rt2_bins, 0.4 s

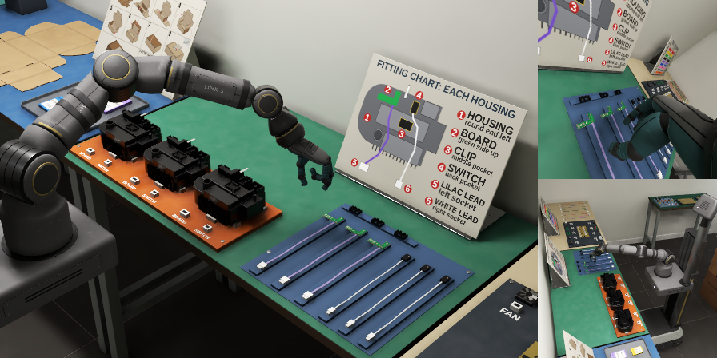R 584 -263 124, 0 0 -100, 40 -92 0, 21, tips 13 15 104, 13 63 105, 5 36 62. Base. Camera -485 -1240 1079, 58 61 -55, 72 -69 -1

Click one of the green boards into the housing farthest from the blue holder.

0 143 120 116 128 129 187 188 128 128 128 128 128 128 128 128 128 128 128 128
